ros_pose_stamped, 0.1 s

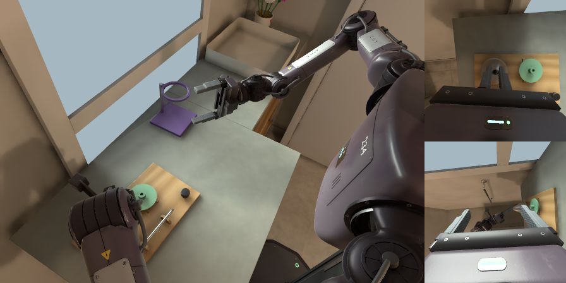R 514 -107 220, 54 84 0, 0 0 -100, 110. L 557 262 128, 49 -9 -87, -19 -98 0, 14. Base. Camera 269 406 757, 21 -60 -77, -88 -46 12
right_pose: {position: {x: 0.5143, y: -0.1071, z: 0.2199}, orientation: {x: -0.678, y: 0.201, z: -0.199, w: 0.678}}
right_gripper: {position: 0.1100}
left_pose: {position: {x: 0.5571, y: 0.2622, z: 0.1275}, orientation: {x: 0.962, y: -0.093, z: 0.254, w: 0.024}}
left_gripper: {position: 0.0143}
base: {forward: 0.0000, left: 0.0000, turn_left: 0.000}

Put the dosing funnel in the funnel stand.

right_pose: {position: {x: 0.5142, y: -0.1073, z: 0.2200}, orientation: {x: -0.678, y: 0.201, z: -0.199, w: 0.678}}
left_pose: {position: {x: 0.5576, y: 0.2630, z: 0.1317}, orientation: {x: 0.962, y: -0.093, z: 0.255, w: 0.024}}
left_gripper: {position: 0.0000}
